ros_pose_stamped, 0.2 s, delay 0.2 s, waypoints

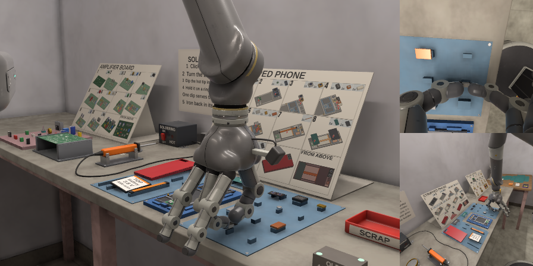R 493 -46 17, 0 0 -100, -92 -38 0, 6, tips 0 -16 158, 30 116 164, 0 13 160, -30 116 164. Base. Camera 204 -671 308, 35 92 -19, 94 -35 0
pose: {position: {x: 0.4925, y: -0.0455, z: 0.0172}, orientation: {x: -0.832, y: 0.555, z: 0.001, w: 0.001}}
gripper: {position: 0.0059}
thumb: {thumb_x: 0.0000, thumb_y: -0.0165, thumb_z: 0.1576}
index: {index_x: 0.0303, index_y: 0.1163, index_z: 0.1638}
middle: {middle_x: 0.0000, middle_y: 0.0127, middle_z: 0.1599}
ring: {ring_x: -0.0303, ring_y: 0.1161, ring_z: 0.1637}
base: {forward: 0.0000, left: 0.0000, turn_left: 0.000}

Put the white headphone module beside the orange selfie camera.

pose: {position: {x: 0.5122, y: -0.0021, z: 0.0362}, orientation: {x: -0.832, y: 0.555, z: 0.001, w: 0.001}}
gripper: {position: 0.0032}
thumb: {thumb_x: 0.0000, thumb_y: -0.0157, thumb_z: 0.1572}
index: {index_x: 0.0303, index_y: 0.1160, index_z: 0.1639}
middle: {middle_x: 0.0000, middle_y: 0.0113, middle_z: 0.1592}
ring: {ring_x: -0.0303, ring_y: 0.1161, ring_z: 0.1638}
base: {forward: -0.0009, left: 0.0000, turn_left: 0.000}
